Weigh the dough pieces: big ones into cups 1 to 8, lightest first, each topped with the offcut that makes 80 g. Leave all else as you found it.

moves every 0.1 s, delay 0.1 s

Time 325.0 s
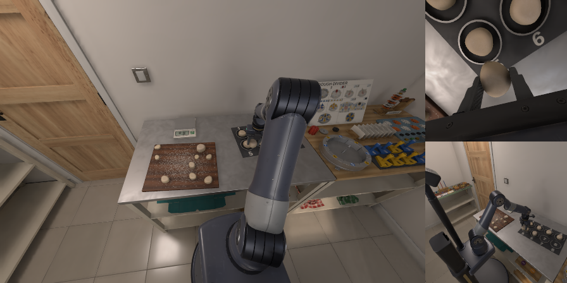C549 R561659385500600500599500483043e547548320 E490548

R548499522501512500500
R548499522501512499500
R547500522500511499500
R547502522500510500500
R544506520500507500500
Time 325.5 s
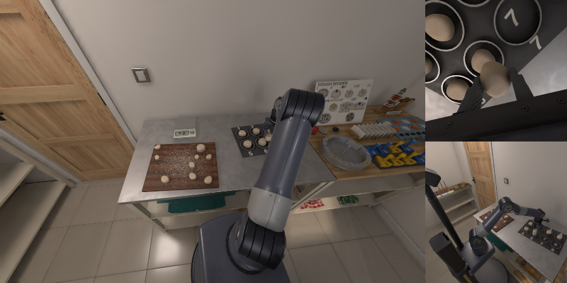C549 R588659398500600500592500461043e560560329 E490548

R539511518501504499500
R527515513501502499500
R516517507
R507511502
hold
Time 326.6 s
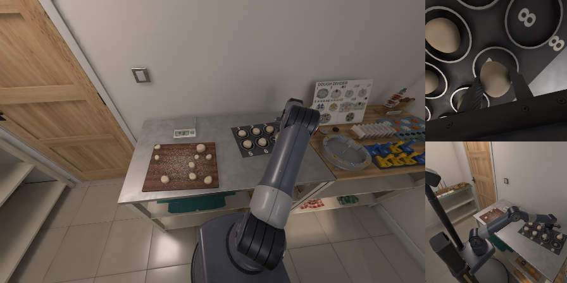C549 R606667407500600500589500455043e570577336 E490548

hold
hold
R500509499
R500519499
R500521499
R500515499
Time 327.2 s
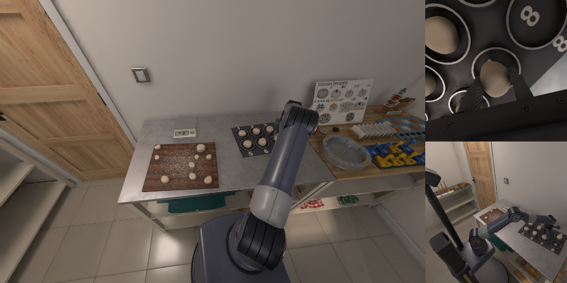C549 R605672407500600500589500455043e571579337 E490548

R499508499
R499503499500500500511
hold
R500499499
hold
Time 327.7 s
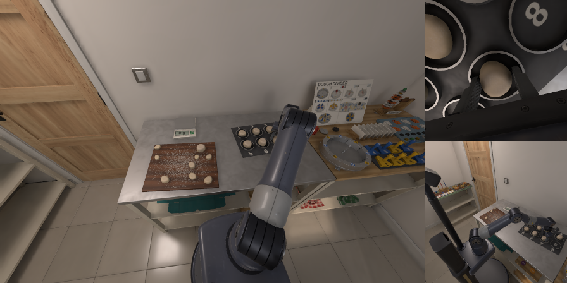C549 R605676407500600500589500455054e571581338 E490548

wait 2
R499486499
R496473498500500500504
R483466496
R469468494
R457475492501500500500
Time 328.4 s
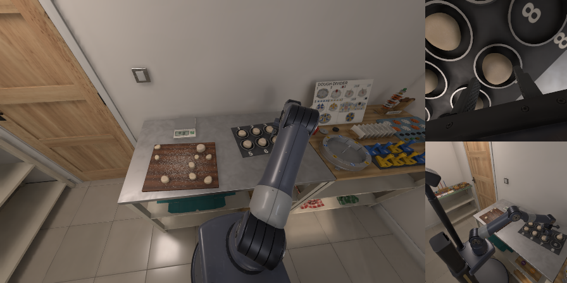C549 R602667406500600500589500455058e569575336 E490548

R452485491
R449491491501500499500
R449496492
R449498491501500500500
R449499491501499500500
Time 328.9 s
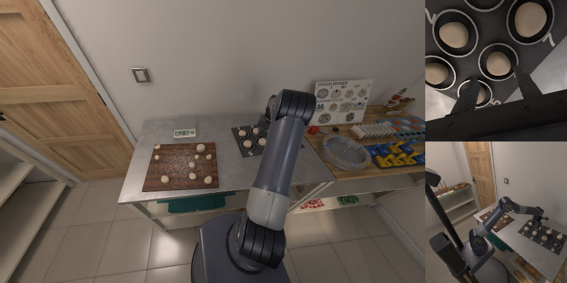C549 R577659402501600502589500454058e554559330 E490548

R449499491501499500500
R449499491501500500500
R449499491501500500500
R449499491501500500500
R449500491501500500500
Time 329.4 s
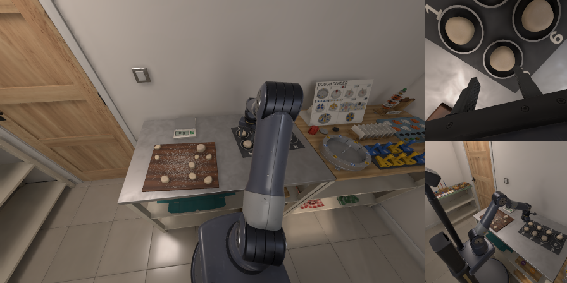C549 R549659397502600504589500455058e541552326 E490548

R449499491501500500500
R449499491501500500500
R449499491501500500500
R449499491502500500500
R450500491
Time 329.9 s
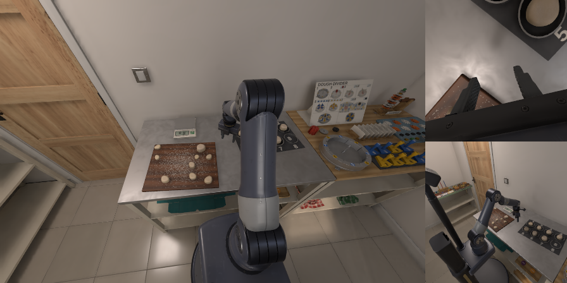C549 R520659392503600505589500455058e527549322 E490548

R449500491501500500500
R450500492501500499500
R453500492
R458500492
R465500493
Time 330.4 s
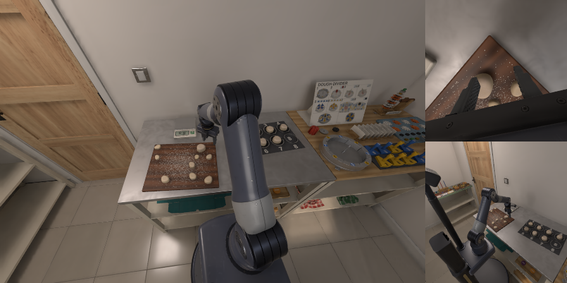C549 R493660387505600508589499455058e514549320 E490548

R475501495
R487501497
hold
hold
hold
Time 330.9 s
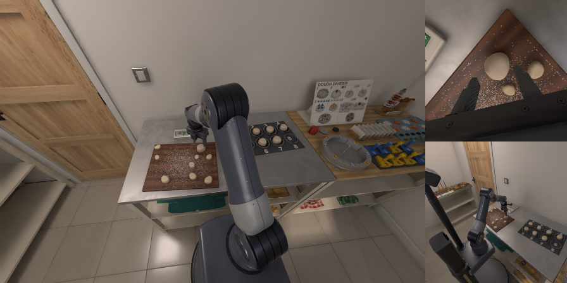C549 R481660385504600507589499455058e508551320 E490548

hold
hold
R502499500
R503499500
hold
hold
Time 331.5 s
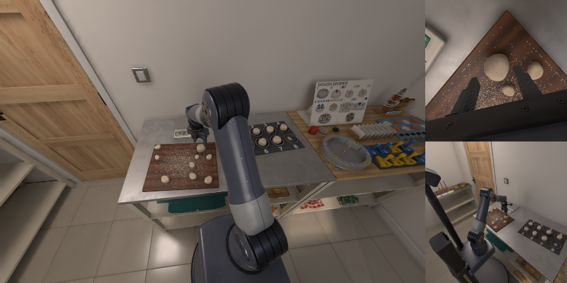C549 R482660385504600507589500455058e509551320 E490548

hold
R501509499
R501519499501500500497
R501524500
R501524499500500500497
R501520499500500500497
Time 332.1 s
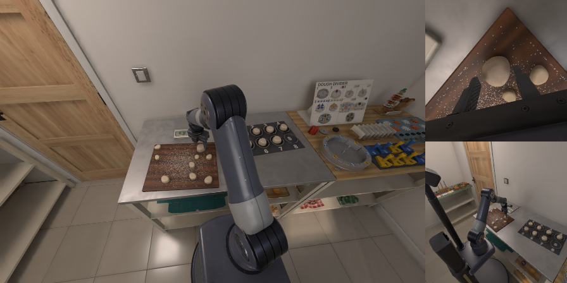C549 R482667386504600508589500455055e507554322 E490548

R501514499
R501507499500500501497
hold
R501500500500500500497
hold
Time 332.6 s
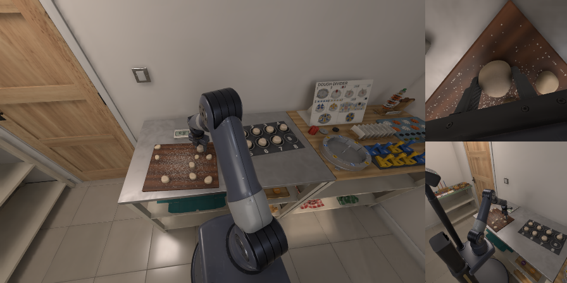C549 R482674385504600508589500455050e506557325 E490548

R501500499500500500497
R501500499500500500497
R501500499500500500497
R501500499500500500497
R501500499500500500497
R501500499500500500497
R501500499500500500497
R501500499500500500497
R501500499500500500497
R501500499500500500497
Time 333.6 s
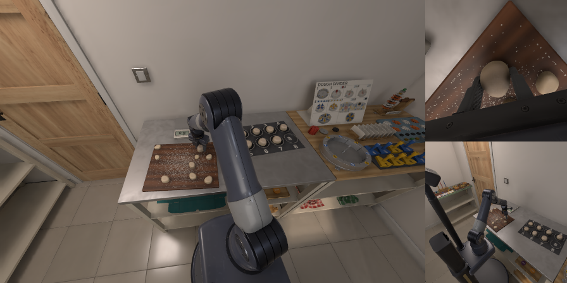C549 R482674385504600508589500455044e506557325 E490548

R501500499500500500497
R501500499500500500497
R501500499500500500497
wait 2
R503487500
R508474501
R522468503
R536471505
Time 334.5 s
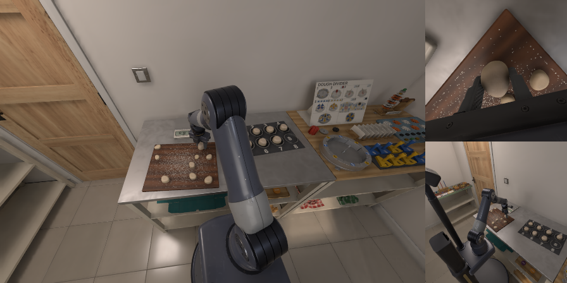C549 R487665386504600508589500455042e510552322 E490548

R547479507
R552489508500501500500
R553496507
R553498508500501500500
R552499508500502500500
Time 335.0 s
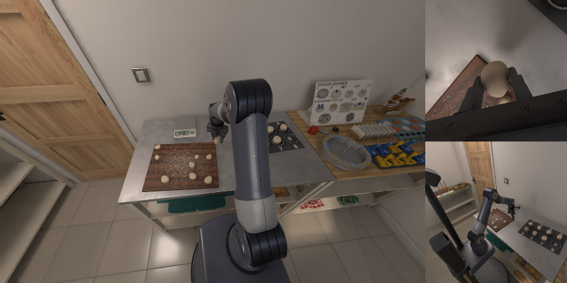C549 R513659391504600508589500454042e524548321 E490548

R552499508
R552499508500501499500
R554499508500502499500
R553499508
R553499508500501500500
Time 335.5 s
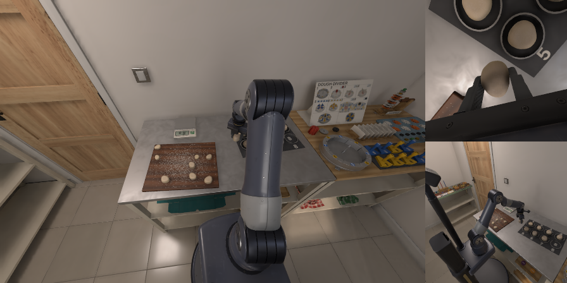C549 R542659396504600507587500451042e537550324 E490548

R552499507500502500500
R552499507
R552499508501501499500
R553500508501502499500
R553499508500502500500
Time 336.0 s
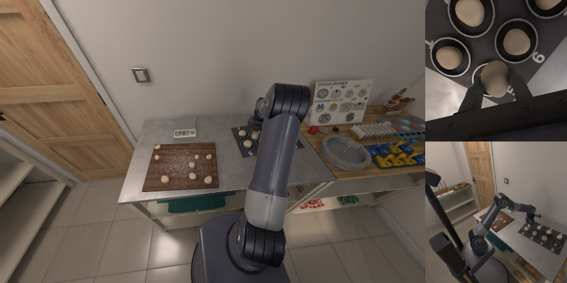C549 R568659401504600508586500449042e548554327 E490548

R552499508
R552499507500501500500
R551499507500502499500
R552499508500502499500
R551499508
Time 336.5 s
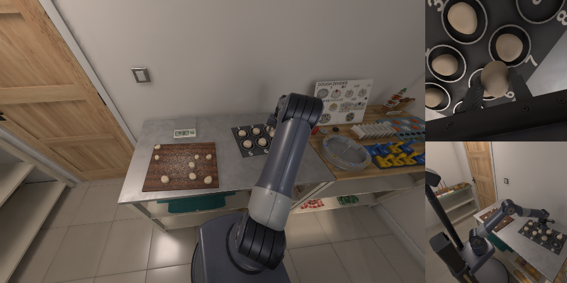C549 R596659406504600507584500447042e562563331 E490548

R553500507500501500500
R551502507501502500500
R548506507
R542509507
R531514505500500499500
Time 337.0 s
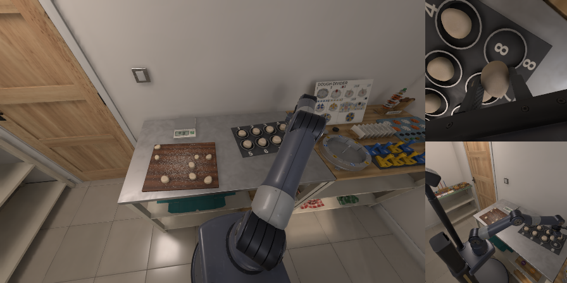C549 R624661410504600507583501445042e577581335 E490548

R518516502
R507510501
hold
hold
hold
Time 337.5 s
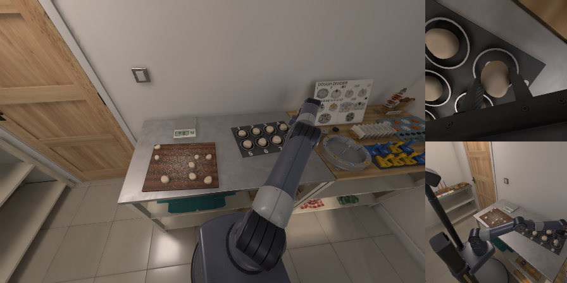C549 R631667412505600507583500445042e582595337 E490548

hold
hold
R499498499
R498498499
hold
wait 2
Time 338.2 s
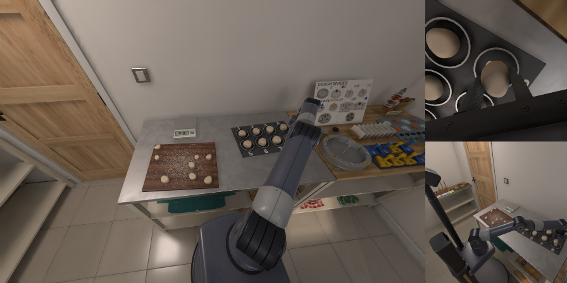C549 R631667412505600507583500445042e582594337 E490548

R499509499
R499519499
R500521499
R500516499
R500508499
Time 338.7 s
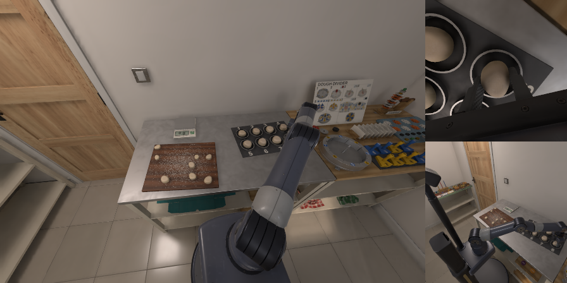C549 R631675412505600507583500445042e583597338 E490548

R499502499500500500514
R499500499
hold
hold
hold
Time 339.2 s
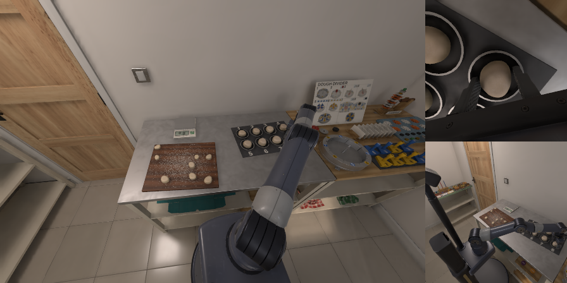C549 R630676412505600507583500445056e583599338 E490548

hold
R499485499
R496471498501500500484
R483465494
R467467489
R456475487501500499500
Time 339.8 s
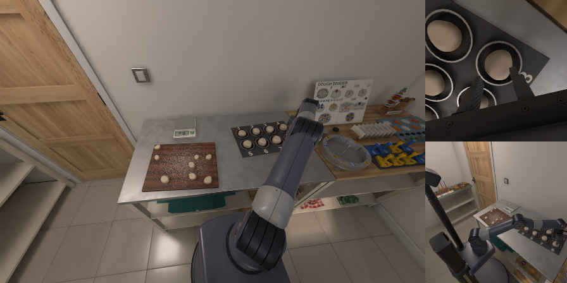C549 R626665410505600508583500445041e580589336 E490548

R451485485502500498500
R448493484503500498500
R448497483503500498500
R448499483503500498500
R448499483503500498500
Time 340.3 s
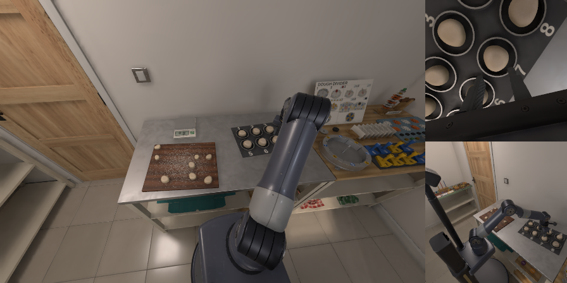C549 R599659402509599513583500445040e565562328 E490548

R448500484503500498500
R448500484503500498500
R448499484503501499500
R449499484503501499500
R449499484503500498500
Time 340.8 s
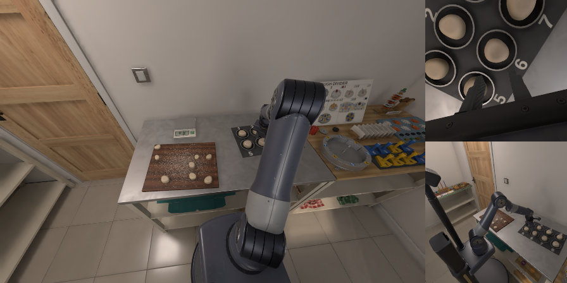C549 R571659394513597519583500444040e549548320 E490548

R449499485503500498500
R449499485503500498500
R449500485503500498500
R449500484503500498500
R450499485503500498500
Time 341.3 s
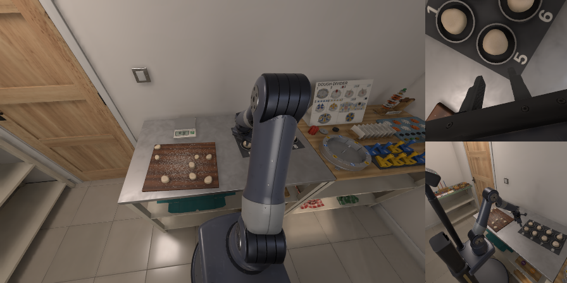C549 R542659385517595525583500444040e535542313 E490548

R450499485503500498500
R449499485504501499500
R449499484504501499500
R449500484503500498500
R452500486502500499500
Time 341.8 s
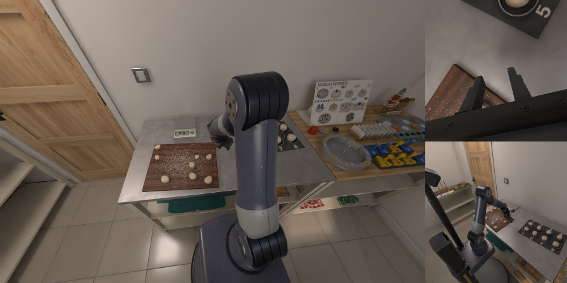C549 R514659376521593531582500443040e521539307 E490548

R456500487501500500500
R465500489501500500500
R474501492
R487501495
hold
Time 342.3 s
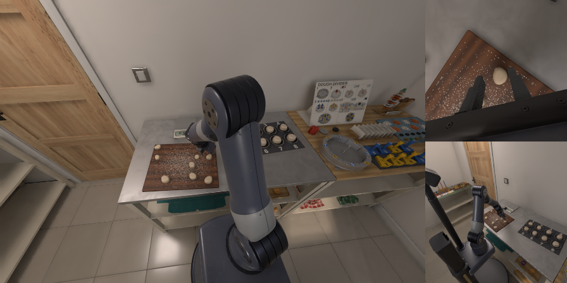C549 R495659370522592533582500443040e510541305 E490548

hold
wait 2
R501500500
R502500500
R502500500
hold
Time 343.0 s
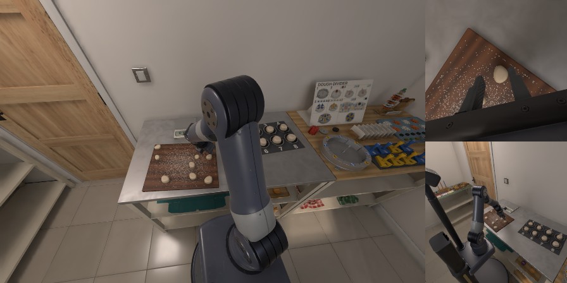C549 R495659371522592532582500443040e510541305 E490548

hold
R502509499
R503519499500500500497
R503524499
R501524500500500500497
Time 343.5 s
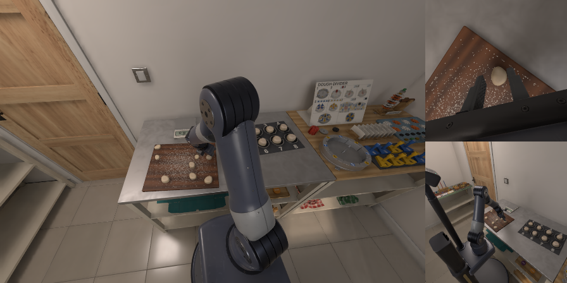C549 R496665370522592532582500443037e509542307 E490548

R501520500
R501514500500500500497
R501507499
R500502499500500500497
hold
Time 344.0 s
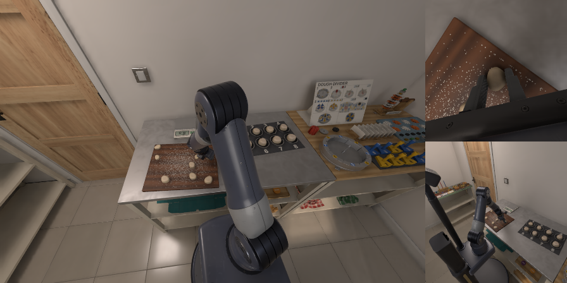C549 R496673370523592532582500443030e506547313 E490548

R501499500500500500497
hold
R501499499500500501497
R501499499500500501497
hold
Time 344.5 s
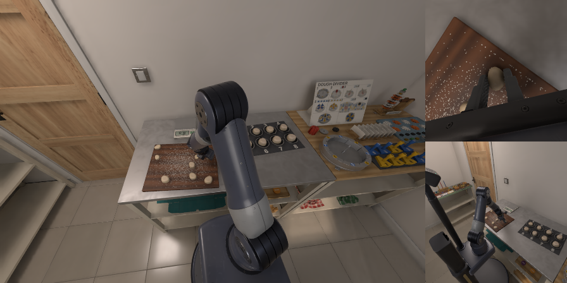C549 R496673370522592532582500443027e506547313 E490548

hold
R499486502
R497473506500499500500
R491469517500495500500
R485474528500491500500
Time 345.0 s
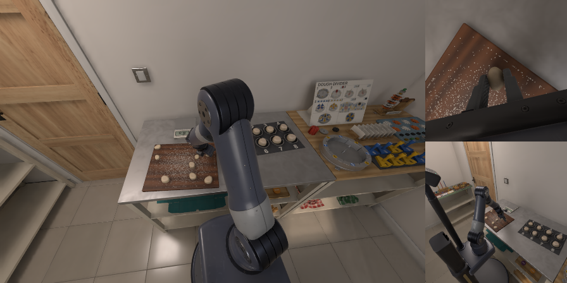C549 R495666373521592532583500444026e508545310 E490548

R484482530500486500500
R487491525500482500500
R488496522500481500500
R488498522500481500500
R488498521501481500500
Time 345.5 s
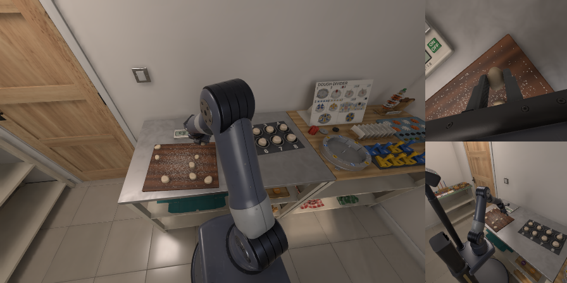C549 R486659387511592537596500471026e509545312 E490548

R488498521501481500500
R488499521500481500500
R488500521500481500500
R487500520500481500500
R488499520500481500500
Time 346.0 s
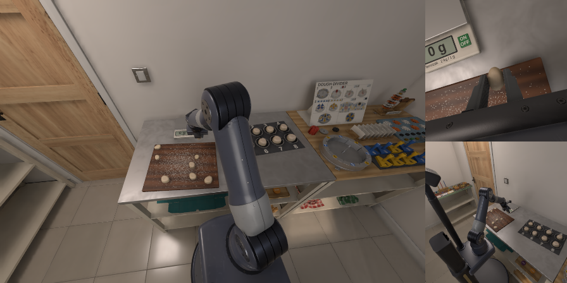C549 R479659399498592539600500507026e509549318 E490548

R488499520500480500500
R488499520500480501500
R488499519500481501500
R488499519500481500500
R487499519500481500500
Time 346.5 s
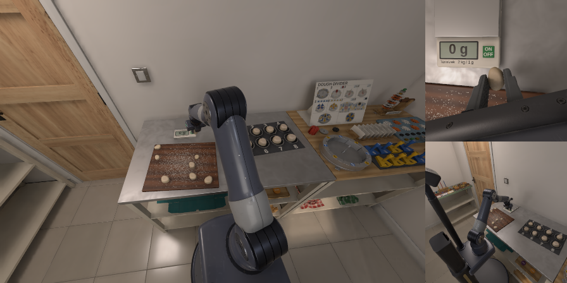C549 R471659412482592534589500545026e509557327 E490548

R488499519500481500500
R489499520501480500500
R489499519501481500500
R488499519500481500500
R488500520500481500500
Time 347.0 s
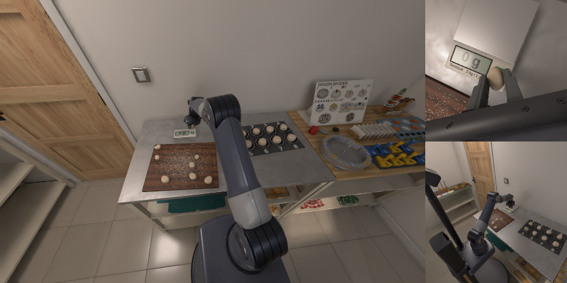C549 R464659422472592527570500572026e508566334 E490548

R486502526500484501500
R483504531500487501500
R485509527500492500500
R490511520
R495506510
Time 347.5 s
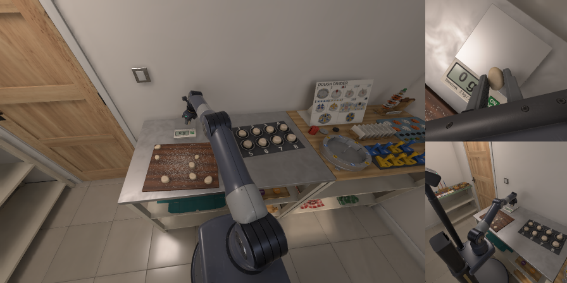C549 R456663435467592519550501586026e505589345 E490548

R499501503
hold
hold
R501504499
R501509499
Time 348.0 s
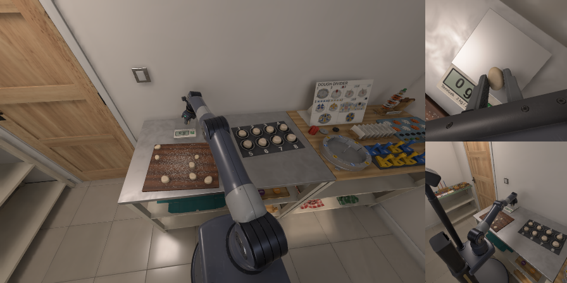C549 R455665437467592519551500586026e504596347 E490548

R500510499
R500508499
R501504499
R501502500501500500512
hold
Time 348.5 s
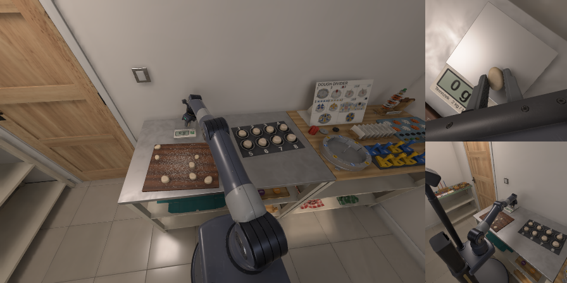C549 R455669437467592520551500586026e504598348 E490548

R501499499
hold
hold
hold
hold
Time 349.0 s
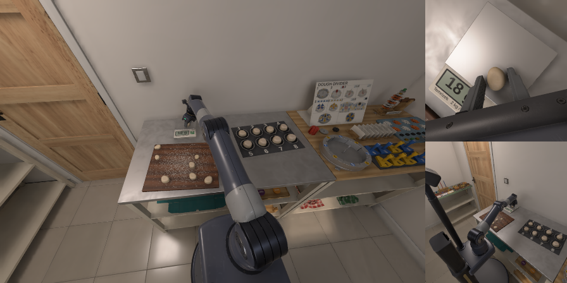C549 R455669437467592520551500586038e504598348 E490548

hold
R501499498
hold
hold
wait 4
R501498499500500500497
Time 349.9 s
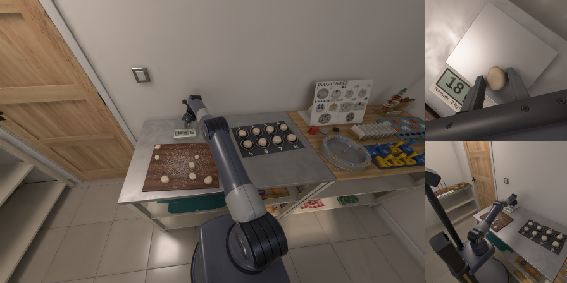C549 R455669437467592520551500586038e504597348 E490548

R501499499
R501499499500500500497
hold
R501499499500500501497
hold
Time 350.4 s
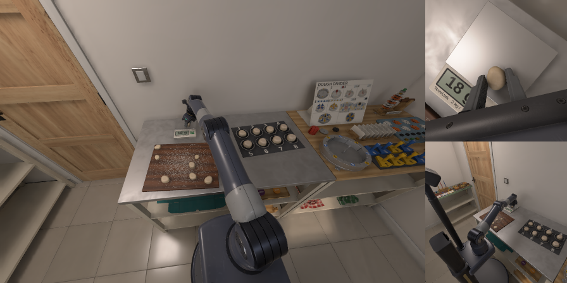C549 R455669437467592520551500586030e504597348 E490548

R501499499500500500497
hold
R500499499500500500497
R501499499500500500497
R501499499500500500497
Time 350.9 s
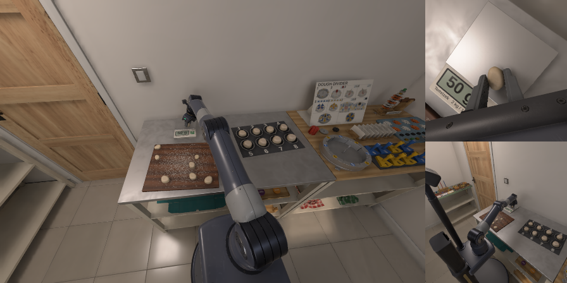C549 R455669437466592520551500586027e504597348 E490548

hold
hold
hold
hold
hold
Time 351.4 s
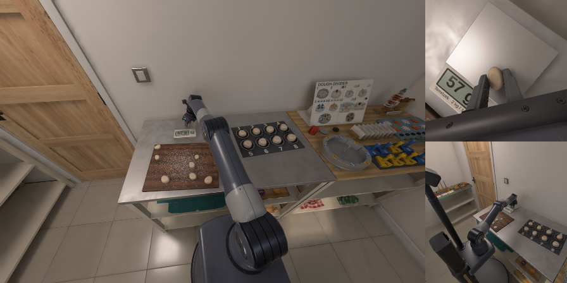C549 R455669437466592520551500586025e504597348 E490548

R505487498
R512476495
R526475488500502500500
R539482482500505500500
R546488481500511500500
